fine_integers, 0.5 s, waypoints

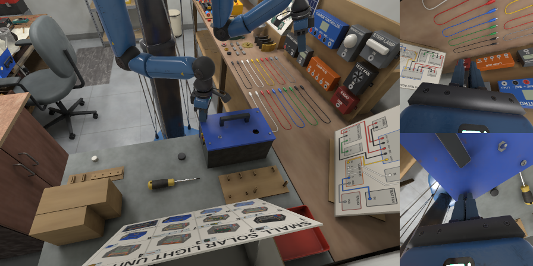R 360 -67 158, 0 0 -100, 64 -77 0, 7. L 395 433 316, 31 21 -93, -57 82 0, 16. Base. Camera 811 -401 726, -53 37 -76, 58 81 -1
35994,-6735,15786,-29516,-10757,12,730,39465,43328,31621,-8314,26409,1573,1561,0,0,0

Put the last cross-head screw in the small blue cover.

35908,-6738,15860,-29353,-11212,-2,2228,39498,43357,31597,-8315,26413,1569,1561,-14,-8,-1
